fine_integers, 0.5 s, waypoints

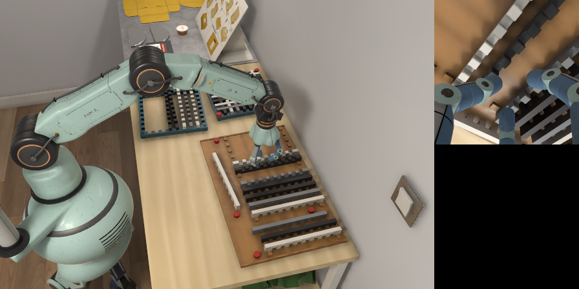R -497 -444 81, 0 0 -100, -84 55 0, 36, tips 0 -14 147, 24 17 148, -29 17 147. Base. Camera -852 399 1073, 37 -59 -72, -85 -53 0
-49750,-44438,8107,-14903,27583,23,3579,0,-1378,14699,2424,1747,14751,-2920,1745,14686,0,0,0

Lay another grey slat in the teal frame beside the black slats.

-55663,-43415,5869,-12532,28863,-47,3512,0,-1363,14693,2415,1799,14701,-2916,1732,14692,-3,1,-2
